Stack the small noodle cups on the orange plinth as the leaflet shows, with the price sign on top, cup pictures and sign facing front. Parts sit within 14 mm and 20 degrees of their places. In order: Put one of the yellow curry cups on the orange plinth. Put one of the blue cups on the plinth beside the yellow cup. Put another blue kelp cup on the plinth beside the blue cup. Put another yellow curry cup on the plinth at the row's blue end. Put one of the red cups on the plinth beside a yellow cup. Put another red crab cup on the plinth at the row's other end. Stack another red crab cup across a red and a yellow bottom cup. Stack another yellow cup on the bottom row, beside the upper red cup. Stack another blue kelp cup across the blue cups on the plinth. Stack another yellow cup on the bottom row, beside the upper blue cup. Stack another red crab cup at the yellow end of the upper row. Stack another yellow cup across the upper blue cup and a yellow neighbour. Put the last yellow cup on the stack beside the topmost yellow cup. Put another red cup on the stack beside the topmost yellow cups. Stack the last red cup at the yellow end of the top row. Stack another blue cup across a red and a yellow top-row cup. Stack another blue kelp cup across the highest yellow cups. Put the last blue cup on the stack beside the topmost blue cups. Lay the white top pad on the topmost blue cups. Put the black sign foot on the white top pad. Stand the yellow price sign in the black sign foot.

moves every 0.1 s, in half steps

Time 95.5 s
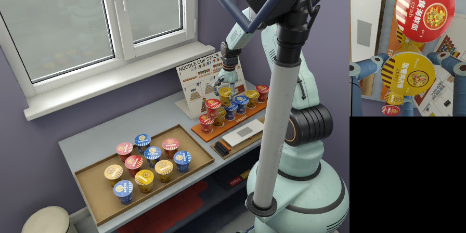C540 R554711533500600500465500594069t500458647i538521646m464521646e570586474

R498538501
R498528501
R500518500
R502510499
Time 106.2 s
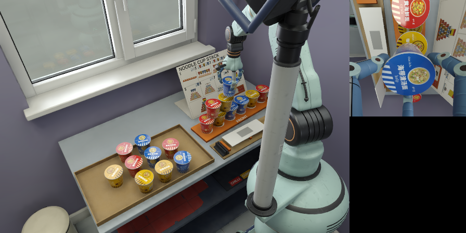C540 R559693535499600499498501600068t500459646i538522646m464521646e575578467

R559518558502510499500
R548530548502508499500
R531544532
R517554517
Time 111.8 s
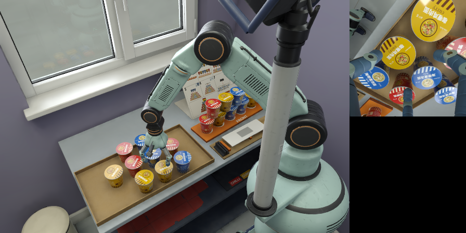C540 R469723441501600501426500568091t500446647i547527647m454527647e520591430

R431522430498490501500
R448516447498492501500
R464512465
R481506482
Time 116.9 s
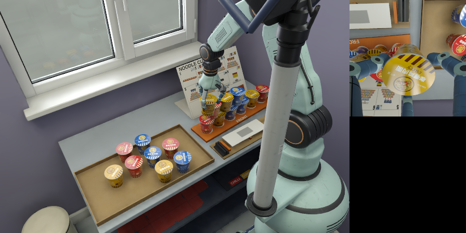C540 R530694501499600499400499495069t500458646i537522646m463521647e563569449

R592492592502470496500
R592494592503470497500
R592496592502470499500
R593500594502470499500
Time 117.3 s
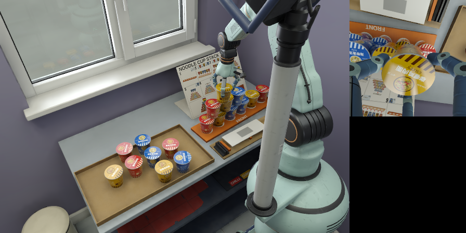C540 R550693521499600499404499472069t500458646i537522646m463521647e571572458

R593502594502472499500
R591502591500476497500
R592500592500478497500
R589502589502478499500
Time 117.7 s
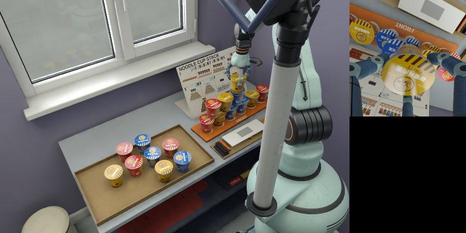C540 R570693541499600499411499455069t500458646i537522646m463521647e578579469

R580506579502482499500
R567510567503486497500
R556518557503490497500
R545528545502494499500
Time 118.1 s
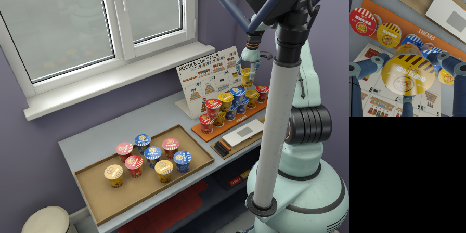C540 R585696555500600499416500446069t500458646i537522646m463521647e585588479

R531544529500496500500
R516556518
R507556508
R501548502
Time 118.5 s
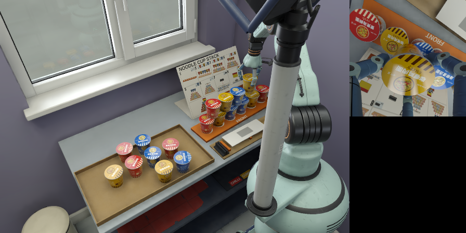C540 R588707559500600499417499445069t500458646i537522646m463521647e588597486

R499528498
hold
hold
hold
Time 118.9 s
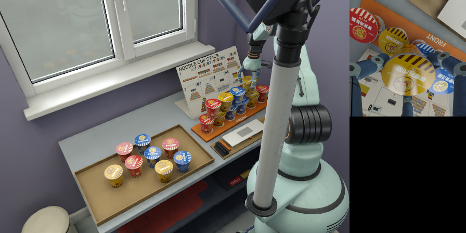C540 R588710559500600499416500445069t500458646i537522646m463521647e587598487

R500518500
R497536500
R497538500
R500528500
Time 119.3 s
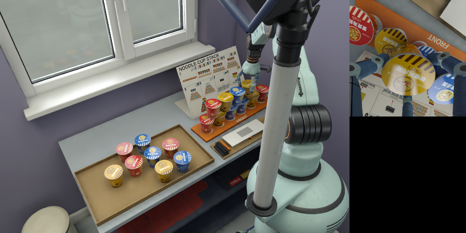C540 R587716558500600499416499445069t500458646i537522646m463521647e587601489

R502518499
R500510500
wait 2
Rt500507499i491495499m509494498
Rt500503500i497498500m503498500
Rt500499500i501501500m499501500
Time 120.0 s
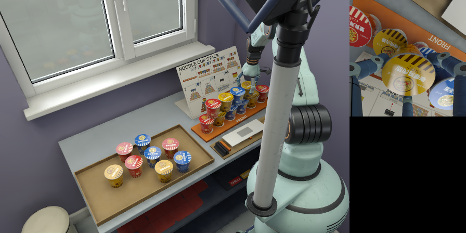C540 R587718559500600499416500445069t500458647i538522646m463521646e587603490

Rt500497500i503502500m497502500
Rt500495500i504503500m496502500
Rt500488500i509505500m491505500
Rt500491500i507504500m493504500
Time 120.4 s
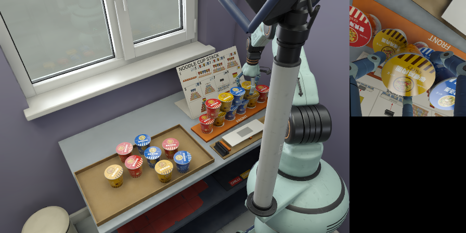C540 R587718558500600499416500445085t500449647i544525647m457525647e587603490

Ri504502500
hold
hold
R500496500
R499478498
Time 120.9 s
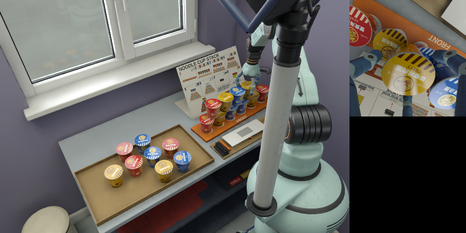C540 R587717558500600499416500445091t500446647i546527647m454526647e587603489

R496458495
R482452486
R466460474500502500500
R450470461500504500500
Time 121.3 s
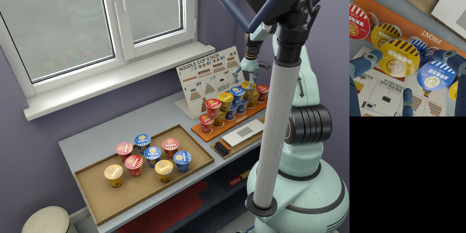C540 R582708554500600500416500446091t500446647i546527647m454526647e585595485

R435480450500504500500
R422490438500506500500
R411496429498510501500
R406498426498512501500
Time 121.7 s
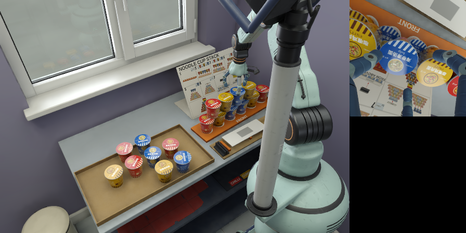C540 R564706540500600500413500451091t500446647i546527647m454526647e577587477

R401500424498512501500
R403500423498512501500
R403500423498512501500
R403500423498514501500
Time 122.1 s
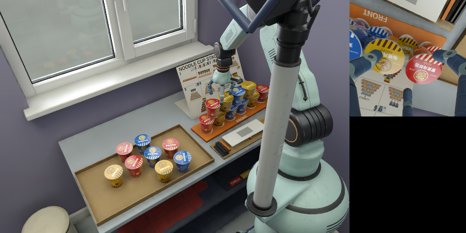C540 R543706523500600500408500460091t500446647i546527647m454526647e566581468

R401500424498514501500
R403504423498514501500
R404508424500514503500
R408516429500512503500
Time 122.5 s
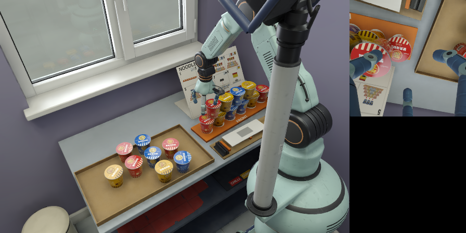C540 R522707506500600501405500470091t500446647i546527647m454526647e556579460

R414522432498510501500
R416532435498510501500
R418538437498510501500
R415546434498510501500
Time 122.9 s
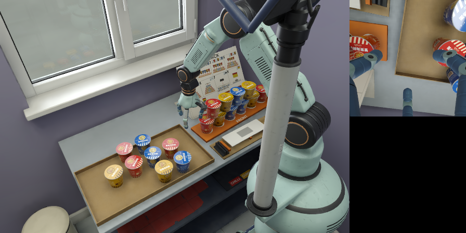C540 R503715491501600500402501478091t500446647i546527647m454526647e544583455

R415550434498508501500
R420550437500506503500
R430544444500506503500
R445534455
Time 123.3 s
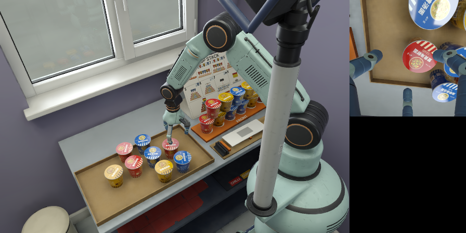C540 R487725478501600500401501483091t500446647i546527647m454526647e531591451

R462524469498502501500
R481512485
hold
hold
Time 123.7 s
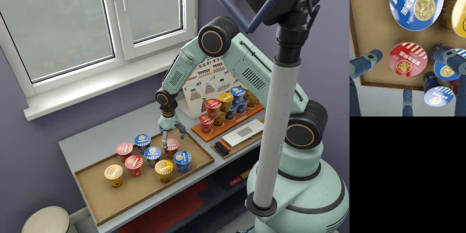C540 R483727475500600500401500484091t500446647i546527647m454526647e527594450

hold
R498520501
R501542502
R501546502
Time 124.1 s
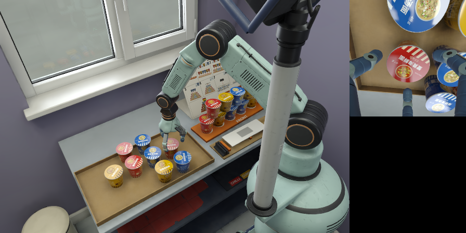C540 R483733475500600499401500484091t500446647i546527647m454526647e525597451

R500538500
R502532499
R500524500
R500512500
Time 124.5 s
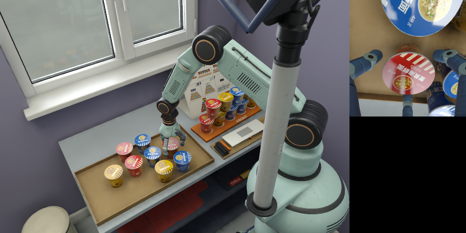C540 R483739475500600499401500484091t500446647i546527647m454526647e523602453

hold
hold
Rt500505500i496498500m505498500
hold
Rt500505500i496498500
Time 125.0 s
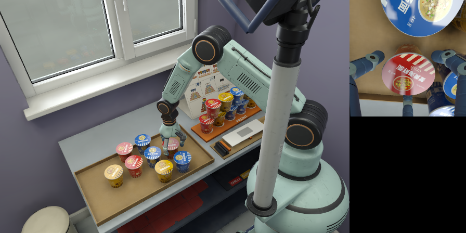C540 R483739475500600500401500484084t500450647i543525647m457525647e523602453

Rt500505500i496497500m504497500
Rt500505500i496497500m504497500
Rt500505500i496497500m504497500
Rt500505500i496498500m504498500
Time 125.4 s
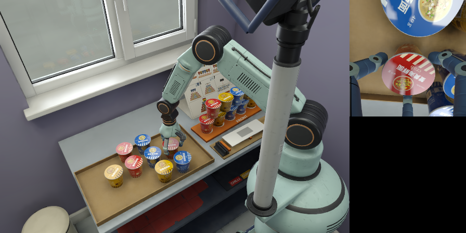C540 R483739475500600500401500484073t500456647i539522647m461522647e523602453

Rt500505500i496498500m504498500
Rt500501500i499500500m501500500
Rt500503499i495497499m505497499
Rt500507498i490494498m510494498
Rt500511498i486492497m514492497
R500496500
R501476502
R504452505
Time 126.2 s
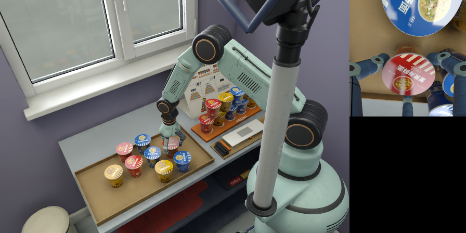C540 R483737475500600500401500484069t500459646i537521646m463521646e523601452

R516438512
R530434522
R546432537500498500500
R561430548502494499500
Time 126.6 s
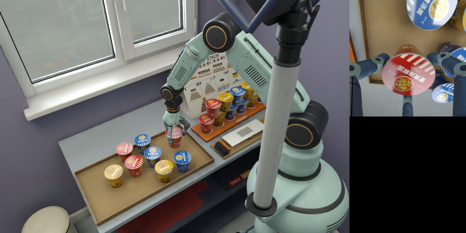C540 R489723480499600500401499483069t500459646i537521646m463521646e532590452

R571430557502492499500
R580428563499492498500
R585426566499492498500
R586428568500492497500
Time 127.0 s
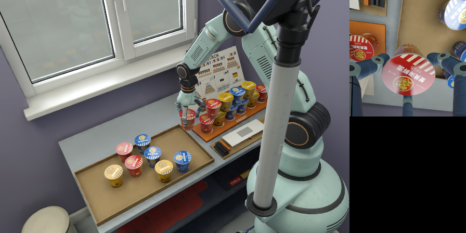C540 R506707493499600500403499477069t500459646i537521646m463521646e548579453

R588436569502490499500
R589446571502488499500
R589458571500488497500
R589472571500488497500
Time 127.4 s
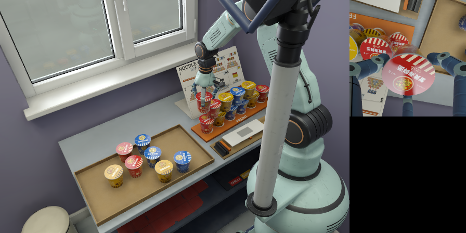C540 R526695509499600500405499469069t500459646i537521646m463521646e561573455

R592484574500488497500
R594492577502488499500
R600498577502486499500
R604500582502484499500
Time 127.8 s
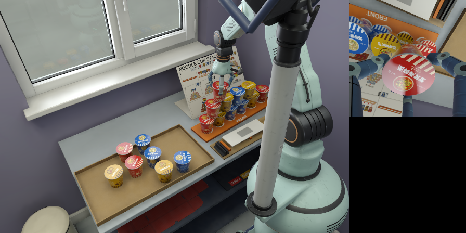C540 R547692525499600500409499459069t500459646i537521646m463521646e570575462

R603502580500486497500
R603502580500486497500
R601500582502486499500
R604500582502488499500
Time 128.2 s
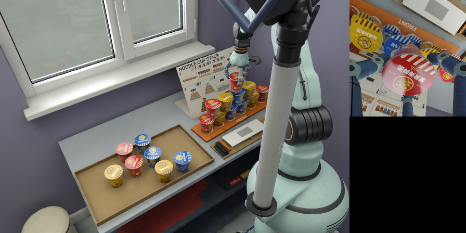C540 R570693544499600499414499449069t500459646i537521646m463521646e579582472

R603502580502490499500
R601502579502490499500
R593504573502490499500
R582508566502492499500
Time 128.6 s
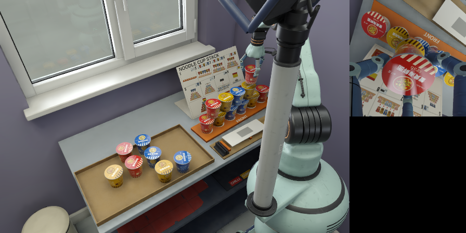C540 R592693561499600499418499442069t500459646i537521646m463521646e590593483

R566518554502496499500
R554530543502496499500
R536544529
R522554516
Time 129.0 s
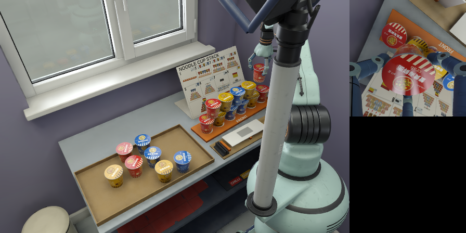C540 R604700571499600499420499440069t500459646i537521646m463521646e596605490

R508556506
R501550502
R497530500
hold
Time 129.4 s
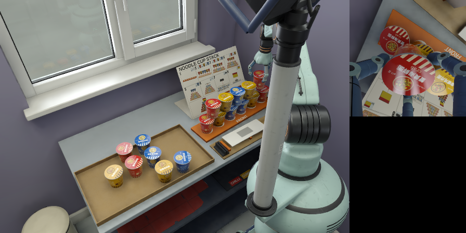C540 R605710572500600500420500440069t500459646i537521646m463521646e597610493

R499500498
hold
R500504500
R499520498
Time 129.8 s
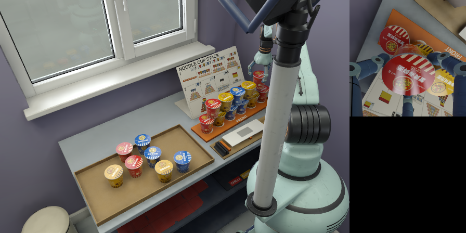C540 R605710571500600500420500440069t500459646i537521646m463521646e597610493

R500536497
R500536497
R500526500
R500518500
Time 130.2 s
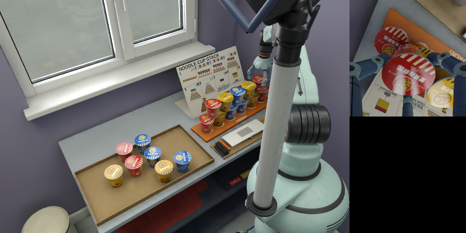C540 R605717571500600500420500440069t500459646i537521646m463521646e597613495

R500512500
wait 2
Rt500507498i491494498m510495498
Rt500502500i497498500m503498500
Rt500499500i501501500m499500500
Rt500497500i503502500m497502500
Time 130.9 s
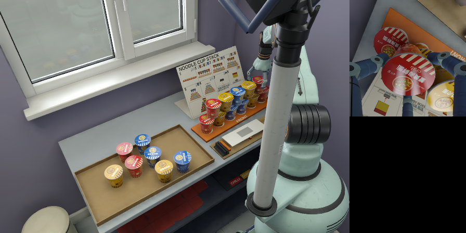C540 R605718571500600500420500440071t500457647i539522646m462522646e597614495

Rt500495500i504503500m496503500
Rt500488500i509506500m490506500
Rt500491500i507504500m493504500
hold
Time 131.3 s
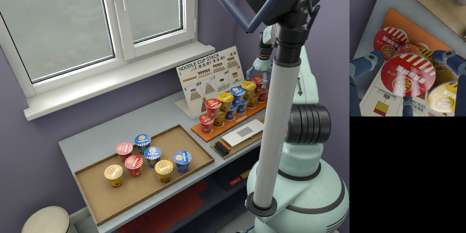C540 R605719571500600500420500440090t500447647i546527646m454527646e597614495

hold
hold
R500496500
R499476498
R495458494
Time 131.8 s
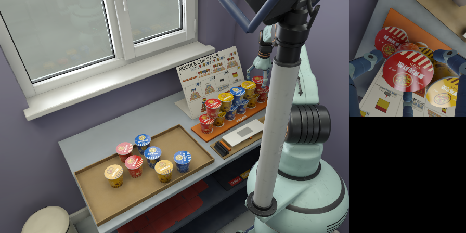C540 R605715571500600500420500440091t500447646i547527646m454527646e597613494

R483454483500502500500
R469460471500506500500
R455470455500508500500
R442480440500512500500
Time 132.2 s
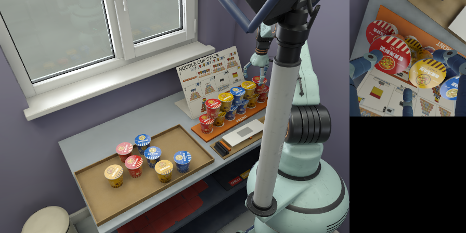C540 R597707563500600501417500444091t500446646i547527646m454527646e593601489

R427490426498516501500
R416496417498520501500
R412498412497524500500
R411500411497526500500
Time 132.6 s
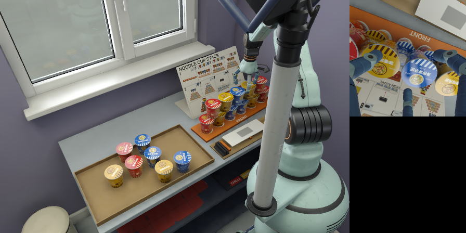C540 R578706544500600500409500459091t500446646i547527646m454527646e584588479

R412500412498526501500
R412500412498528501500
R412500412498530501500
R411500413498532501500
